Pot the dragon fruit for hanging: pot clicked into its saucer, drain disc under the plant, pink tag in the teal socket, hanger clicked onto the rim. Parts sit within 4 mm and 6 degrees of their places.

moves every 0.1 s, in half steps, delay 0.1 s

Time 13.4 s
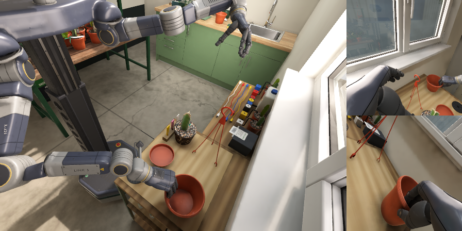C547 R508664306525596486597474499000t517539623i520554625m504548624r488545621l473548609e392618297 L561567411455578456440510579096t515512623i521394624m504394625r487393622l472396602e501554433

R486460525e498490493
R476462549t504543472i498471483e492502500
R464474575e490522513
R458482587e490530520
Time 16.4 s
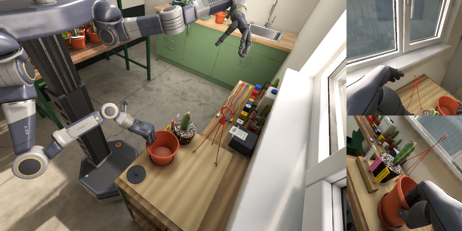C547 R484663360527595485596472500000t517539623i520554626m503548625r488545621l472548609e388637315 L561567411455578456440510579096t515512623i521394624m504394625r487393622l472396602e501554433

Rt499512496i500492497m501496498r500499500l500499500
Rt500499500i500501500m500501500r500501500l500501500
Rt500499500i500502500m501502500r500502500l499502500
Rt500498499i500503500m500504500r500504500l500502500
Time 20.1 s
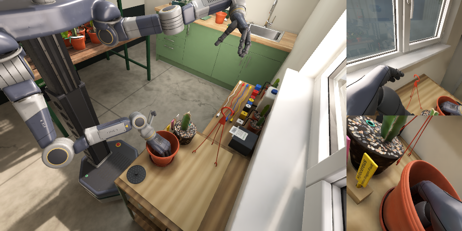C547 R499683354501600496593498464022t514528624i521565625m504565626r488566621l472568609e407637324 L560567411455578456440510579096t515512623i521394624m504394625r487393622l472396602e501554433

Le509526505
Ri499500500 Le508528507
Rt504500501 Le510528509
Le509526511
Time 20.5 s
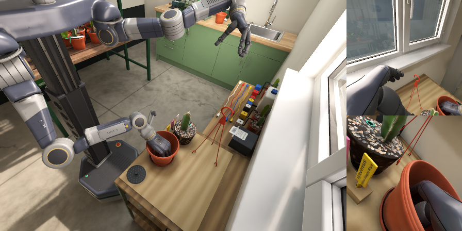C547 R499683354501600496593498464022t514528624i521565625m504565626r488566621l472568609e407637324 L560567411455578456440510579096t515512623i521394624m504394625r487393622l472396602e503561434

Le508526513
R494530498 Le508524515
Ri501500500 Le507524517
Le507522519
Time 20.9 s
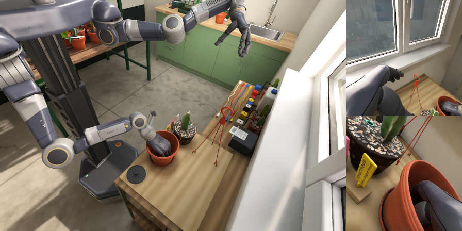C547 R499683354500600496593498464022t514528624i520565625m504565626r488566621l472568609e407637324 L560567411455578456440510579096t515512623i521394624m504394625r487393622l472396602e505566437

Rt504501501 Le506520521
Le505522525
Rt505500501 Le503520524
Le505512525
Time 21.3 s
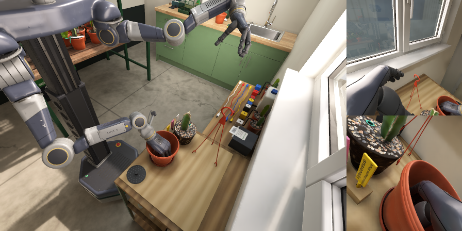C547 R499683354500600496593498464022t514528624i521565625m504565626r488566621l472568609e407637324 L560567411455578456440510579096t515512623i521394624m504394625r487393622l472396602e506570442

R494530498 Le504510526
Le504510528
Rt505500501 Le502510528
L501500498e499510529
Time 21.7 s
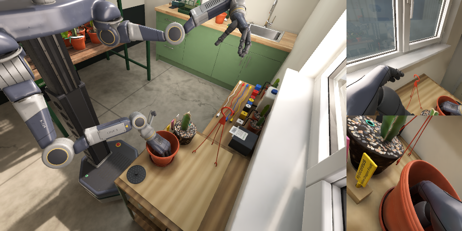C547 R499683354500600496593498464022t515528624i521565625m504565626r488566621l472568609e407637324 L560567411455578456440510579096t515512623i521394624m504394625r487393622l472396602e507573448

Le501504532
Le499502531
Le499500531
Le499496531
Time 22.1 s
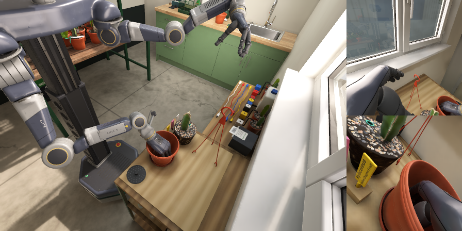C547 R499683354500600496593498464022t515528624i521565625m504565626r488566621l472568609e407637324 L560567411455578456440510579096t515512623i521394624m504394625r487393622l472396602e506573455

Rt505500501 Le495498530
Le495496528
Le494490532
R496520499t505493501i500506500m500507500r500506500l500507500 L497500510
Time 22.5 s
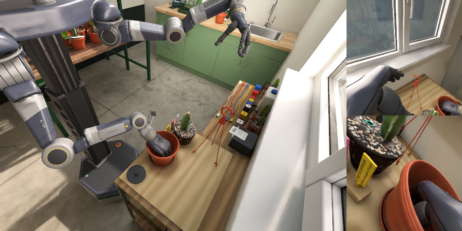C547 R499683354500600496593498464022t515528625i521565625m504565626r488566621l472568609e407637324 L560567411455578456440510579096t515512623i521394624m504394625r487393622l472396602e505572461

R494496498t506483500i500514500m500514500r500513500l501512500 L489500536e493508537
R496466501t505481500m500513500r500513500e505492491 L479500561e489518549
R495436503t501485500l500507500e513484485 L469498580
R495422503t496497500l500504500e519480485 L464496583
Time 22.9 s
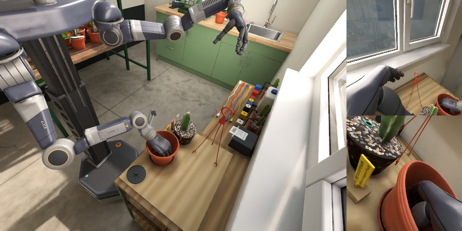C547 R499679354500600496593498464051t520513625i521578625m504578626r488578621l473579609e408636322 L559567420455578456439510579096t515512623i521394624m504394625r487393622l472396602e503575471

R494422500t495503500e523478488 L469496566
R496424499l500501500e524476489 L479498540
R499426497e529474488 L491500514
R495426494e525474487
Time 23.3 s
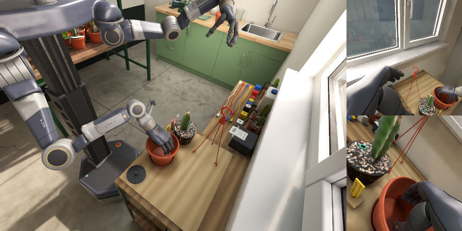C547 R499664354501600495593497464051t516513625i521579625m504579626r488580621l473582609e411632320 L554567433456578455439511579096t515512623i521394624m504394625r487393622l472396602e501577477

R484426485e515476484 L497500497
R465438470498500499500
R438466449496500499500
R422492434496500499500
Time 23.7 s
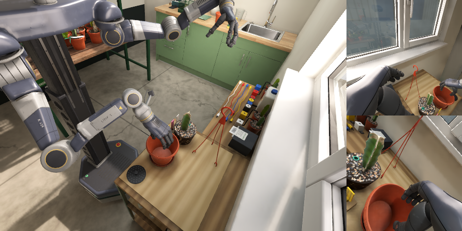C547 R496649351501600495593497464050t515514625i521579625m504579626r488580621l473582609e413628316 L554567433455578456440510579096t515512623i521394624m504394625r487393622l472396602e501577477

R418506426e405528477
R422520428496500499500e397526487
R430542436496500501500
R444564451496500501500
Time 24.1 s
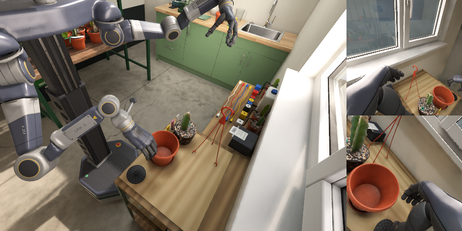C547 R477650334503600492593495464050t515514625i521579625m504579626r488580621l473582609e387636313 L553567433455578456440510579096t515512623i521394624m504394625r487393622l472396602e501577477

R463582470496500499500 L497500501
R480584483496500499500e439524535
R492570493e466512521
R497546497
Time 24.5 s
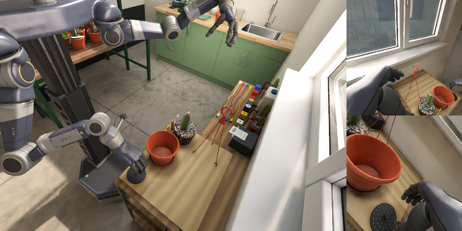C547 R471667328503599489593493464050t515514625i521579625m504579626r488580621l473582609e372642321 L554567433455578456440510579096t515512623i521394624m504394625r487393622l472396602e501577477

R498522499
R496506499
hold
hold
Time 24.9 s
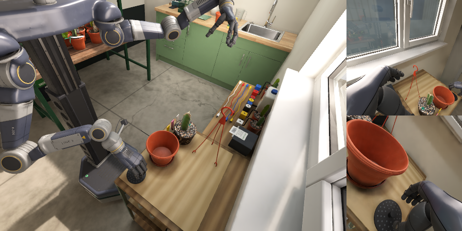C547 R471672328503599489593493464050t515514625i521579625m504579626r488580621l473582609e371642322 L554567433455578456440510579096t515512623i521394624m504394625r487393622l472396602e501577477

hold
hold
R497500497
hold
R497500497
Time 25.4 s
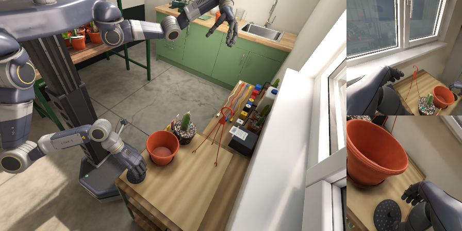C547 R471671328503599489593493464050t515514625i521579625m504579626r488580621l473582609e371642321 L554567433455578456440510579096t515512623i521394624m504394625r487393622l472396602e501577477

hold
hold
R497514501t500503500i500497500m500497500r500498500l500497500
R497528503498502499500t500505500i500495500m500494500r500495500l500494500
R497536501i500495500
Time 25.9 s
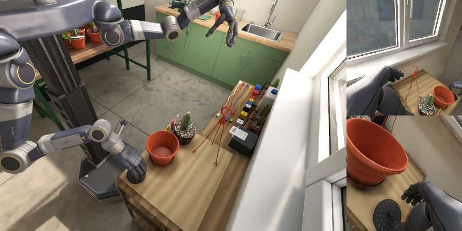C547 R471674328503599489593493464048t515515625i521578625m504578626r488579621l473580609e370643323 L554567433455578456440510579096t515512623i521394624m504394625r487393622l472396602e501577477

R496538499500500500500t500505500i500495500m500494500r500495500l500494500
R496534499t500505500i500495500m500494500r500495500l500495500
R496528501t500506500i500495500m500494500r500495500l500495500
R497516501t500506500i500495500m500494500r500495500l500495500
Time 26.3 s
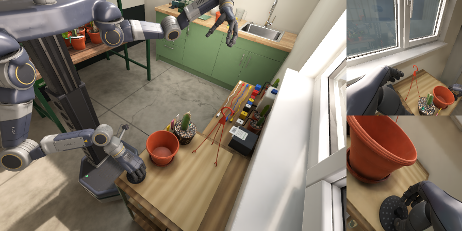C547 R471681328503599488593493464034t515521625i521571625m504570626r488572621l473573609e368644324 L554567433455578456440510579096t515512623i521394624m504394625r487393622l472396602e501577477

Rt500506500i500495500m500494500r500496500l500495500
Rt500506500i500495500m500494500r500496500l500495500
Rt499506500i500495500m500494500r500496500l500495500
Rt499506500i500495500m500494500r500496500l500496500
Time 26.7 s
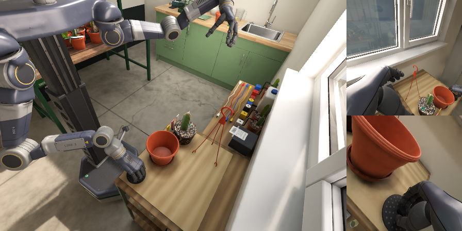C547 R471683328503599488593493464020t516529625i521565626m504562626r488567621l473566609e368644325 L554567433455578456440510579096t515512623i521394624m504394625r487393622l472396602e501577477

Rt500506500i500494500m500494500r500496500l500496500
Ri500494500r500496500l500496500
Rt500501499i500494500m500499499r500496500l500496500
Rt501511497i499496499m500496498r500490500l500493500
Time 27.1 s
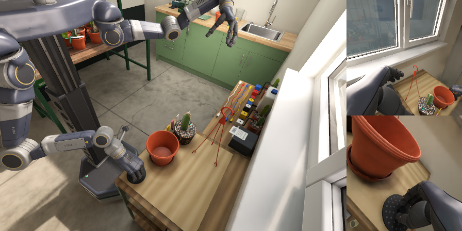C547 R471683328503599488593493464012t515532626i521560626m504558627r488562621l473561609e368644325 L554567433455578456440510579096t515512623i521394624m504394625r487393622l472396602e501577477

Rt502519494i499493497m500494497
Rt502520494
Rt501518494i499491496m501493497l500498500
Rr500499500
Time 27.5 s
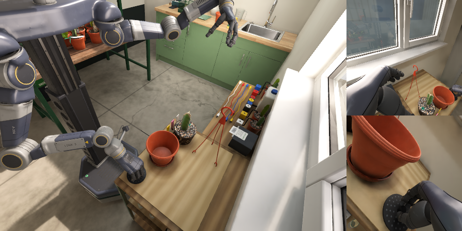C547 R471683328503599488593493464009t516535625i521560626m503558626r488553621l473555609e368644325 L554567433455578456440510579096t515512623i521394624m504394625r487393622l472396602e501577477

hold
R496496499t500516495
R496472499
R498444499
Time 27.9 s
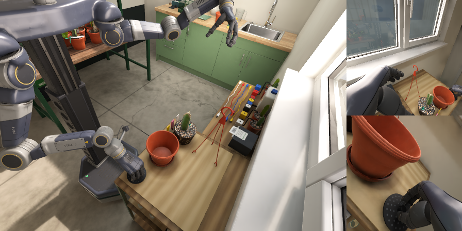C547 R471682328503599488593493464009t516535625i521560625m504558626r488552621l473554609e368644325 L554567433455578456440510579096t515512623i521394624m504394625r487393622l472396602e501577477

R498418499e526490477
R498400499e537484468
R501392503e552478462
R508396509t500517494i500490497e568472456
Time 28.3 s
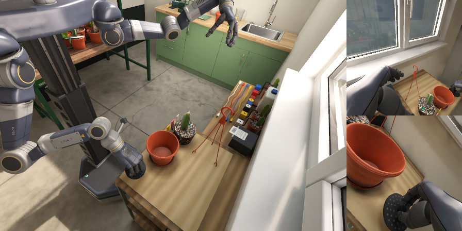C547 R471663328503599488593493464009t516535625i521560625m504558626r488552621l473554609e376641318 L554567433455578456440510579096t515512623i521394624m504394625r487393622l472396602e501577477

R528412525t500519493i500489496m500492497e591464457
R551432545t500517494i500490497e610460469
R569464561t500515495e614462491
R577490570e606470510
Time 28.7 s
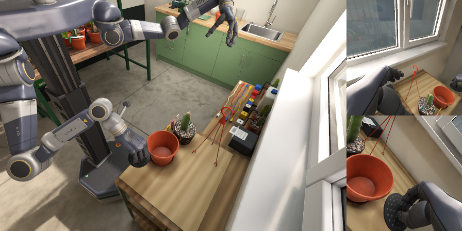C547 R477647333503599488593493464008t515536624i522559625m503558626r488552621l473554609e392635312 L554567433455578456440510579096t515512623i521394624m504394625r487393622l472396602e501577477

R577504570e593474523
R572508564t500517494e581474529
R555506551t500519493i498489496m501491496e561480525
R537504535t501521492i498488495m501490495e540486519
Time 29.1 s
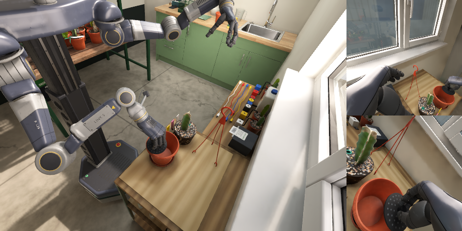C547 R496647349502599488593494464008t515536624i522559626m503558626r488552621l473554609e416627318 L554567433455578456440510579096t515512623i521394624m504394625r487393622l472396602e501577477

R517502518t500517494i499489496m501491496
Rt500514495i500491497m501492496
hold
hold
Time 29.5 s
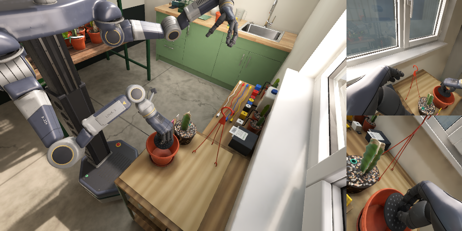C547 R500647353502599488593493464007t515536624i522559625m503558626r488552621l473554609e418626319 L554567433455578456440510579096t515512623i521394624m504394625r487393622l472396602e501577477

R494528498
R494558498
R494576498
R494584498e468528509
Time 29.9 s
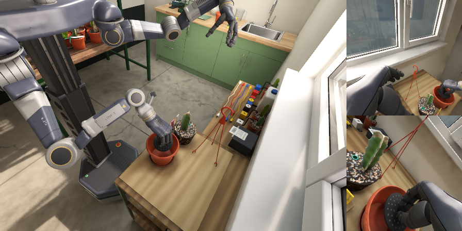C547 R499656353503599488593493464008t515536624i522558625m503558626r488552621l473554609e414631321 L554567433455578456440510579096t515512623i521394624m504394625r487393622l472396602e501577477

R494586498e470524509
R496582499e476522511
R496568501e482518511
R496552501
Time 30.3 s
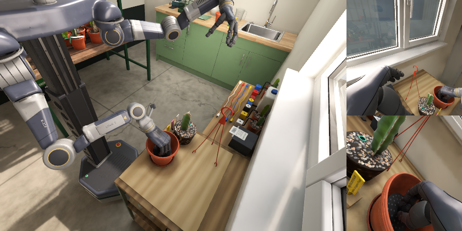C547 R499672353502599488593493464008t515536624i522558625m503558626r488552621l473554609e409635322 L554567433455578456440510579096t515512623i521394624m504394625r487393622l472396602e501577477

R498536499
R498524499
hold
R496502499
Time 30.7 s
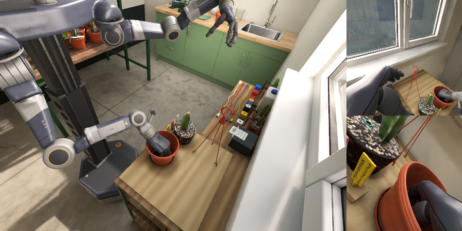C547 R499681353503599488593493464007t515536624i522559625m503557626r488552621l473554609e406637324 L554567433455578456440510579096t515512623i521394624m504394625r487393622l472396602e501577477

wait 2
Rt500510497i499493498m501494498
Rt500504499i500498499m500498499
Rt500499500i500501500m500501500r500501500l500501500
Rt500498500i500502500m500502500r500503500l500503500
Rt500497500i500503500m500503500r500504500l500504500
